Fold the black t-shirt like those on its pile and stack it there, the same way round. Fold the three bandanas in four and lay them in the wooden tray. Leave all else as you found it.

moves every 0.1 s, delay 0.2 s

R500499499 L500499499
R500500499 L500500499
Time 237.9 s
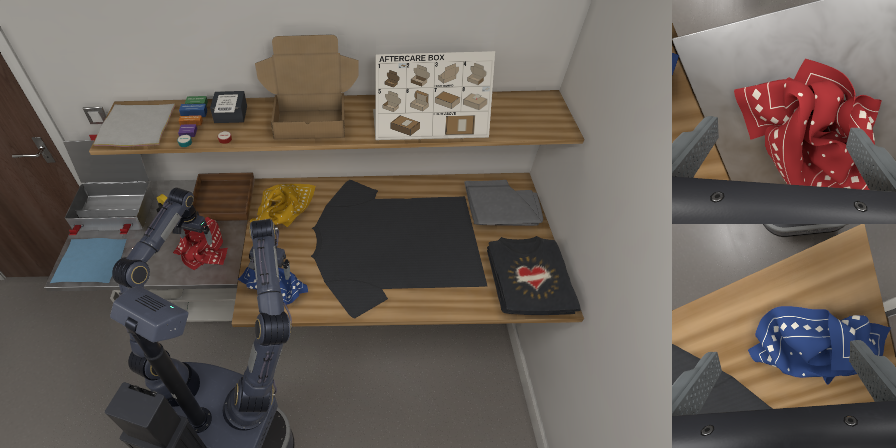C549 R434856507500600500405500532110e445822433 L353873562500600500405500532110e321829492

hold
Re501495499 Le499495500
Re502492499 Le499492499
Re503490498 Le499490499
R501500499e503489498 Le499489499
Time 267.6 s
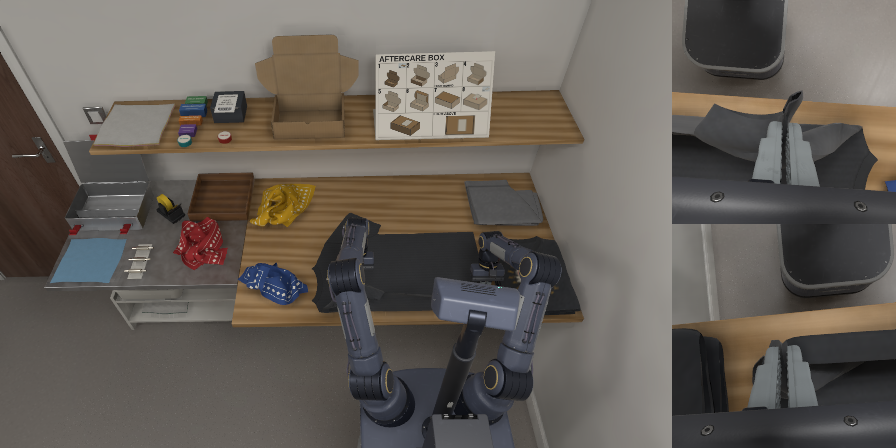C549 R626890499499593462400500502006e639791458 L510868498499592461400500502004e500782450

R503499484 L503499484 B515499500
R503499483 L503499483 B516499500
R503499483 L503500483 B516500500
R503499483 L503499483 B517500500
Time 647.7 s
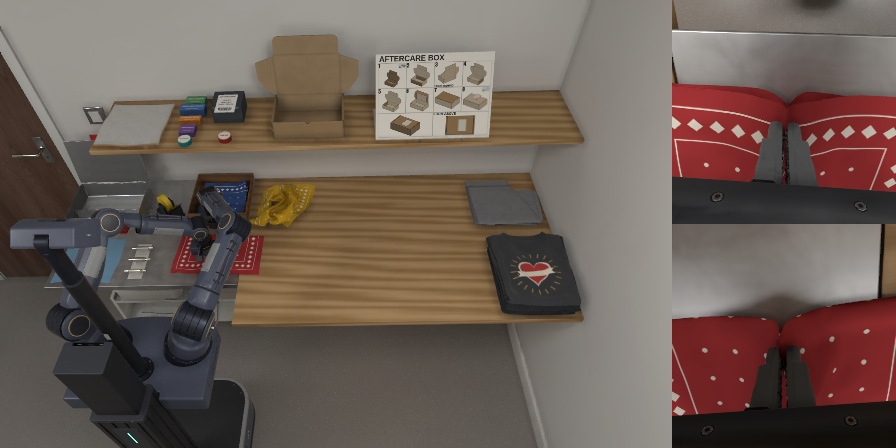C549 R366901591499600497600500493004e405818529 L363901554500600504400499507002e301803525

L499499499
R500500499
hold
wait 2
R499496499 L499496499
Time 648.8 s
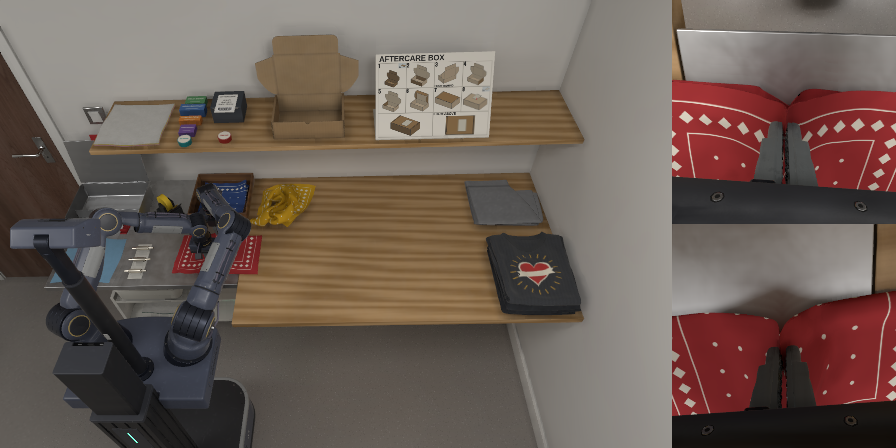C549 R366897591499600497600500493004e405816528 L363897554500600504400499507002e300801524

R498471499 L499470499499500499500
R498472499 L499471499e493493497
R499471499 L499470500e493493497
R500472499 L499470499
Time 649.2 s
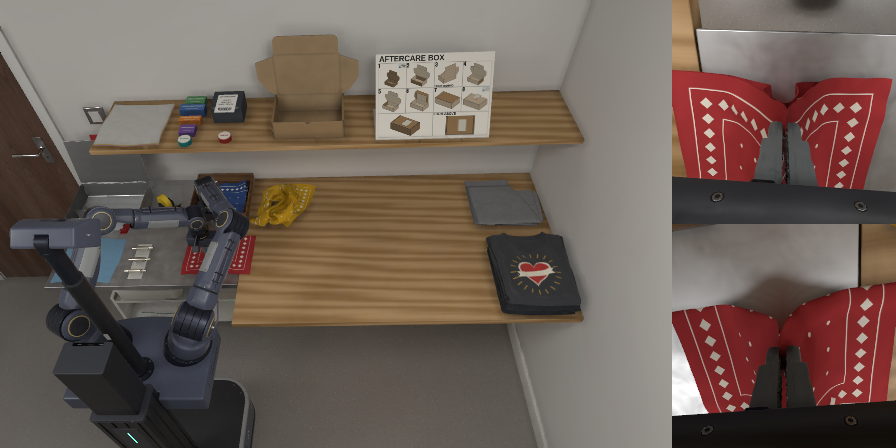C549 R366886591499600497600501493004e404811526 L363885554500600503400500507002e298796521

R500470499500502500500 L499468499500503500500
R501469499500505500500 L497468498500505500500
R502469498499506499500 L495467498500505500500
R502470497499506499500e497494497 L494467499500506500500
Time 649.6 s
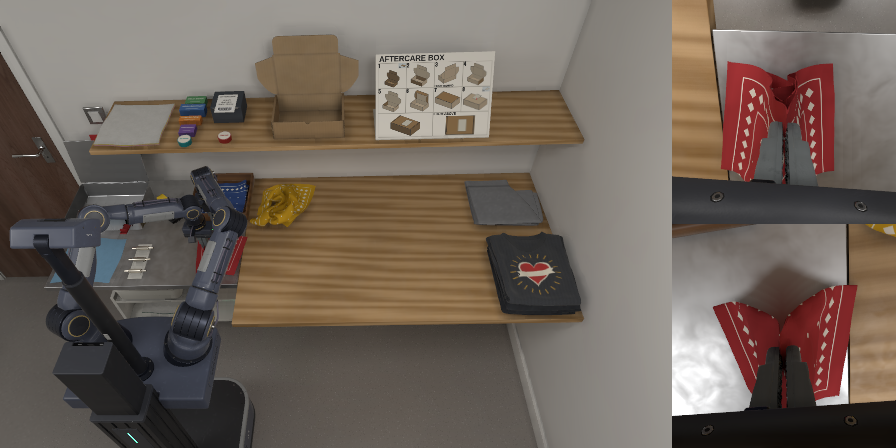C549 R366874591499600497600501492004e403806524 L363872554501600503400500508002e295792519

R502474497500506500500 L494472499500506500500
R504478498500506500500 L493477500500506501500
R503483497501509501500 L493483500501509502500
R504486497502513503500 L492486501502513503500
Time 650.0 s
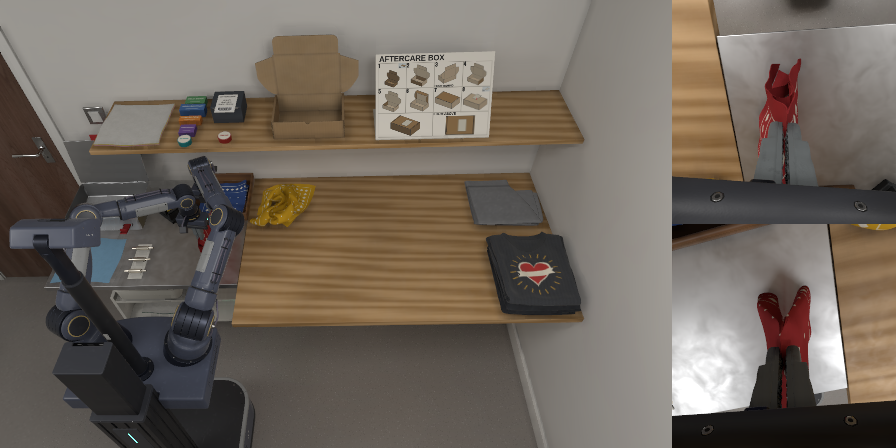C549 R367862590499600496599500483004e402802522 L361859554501600503401501517002e292787516

R505489495502515503500 L491488502502514503500
R505490494502515503500 L490489502502514503500
R505491494502515503500 L487491503502515503500
R505492494502514504500 L487492503502515503500
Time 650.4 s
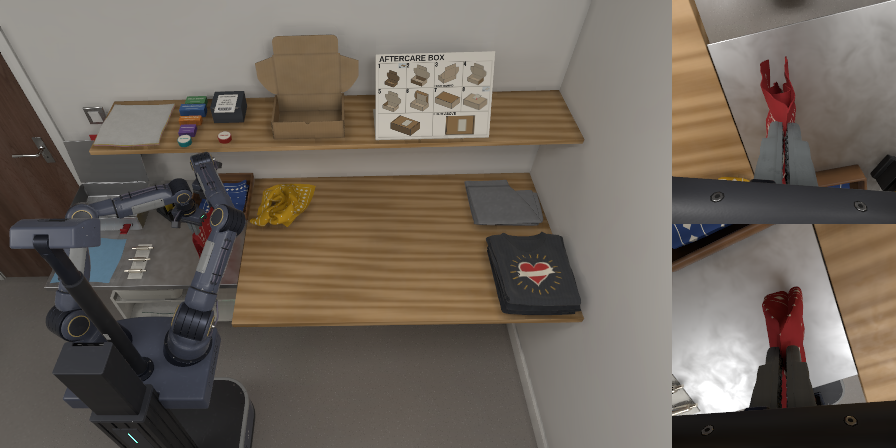C549 R369856589496600499594503467004e404798519 L358853555498600505406497533002e291785515

R505492494502514504500 L487492504502515504500
R505492493501515503500 L487492503502514504500e492500501
R504493493501515503500 L486493503502514503500
R504494492502515503500 L485494504502515503500
